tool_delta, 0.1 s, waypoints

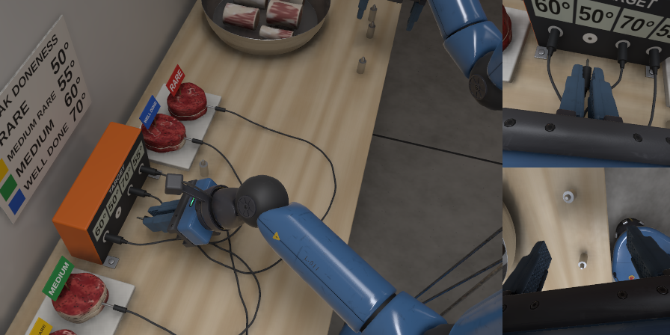R 287 746 938, -5 99 10, 96 8 -26, 94. L -152 790 472, -77 60 23, 29 0 96, 12. Base. Camera 848, 1 81 59, 100 -1 0

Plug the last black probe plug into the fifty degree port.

R501500500 L517500522500500500489 B500500500
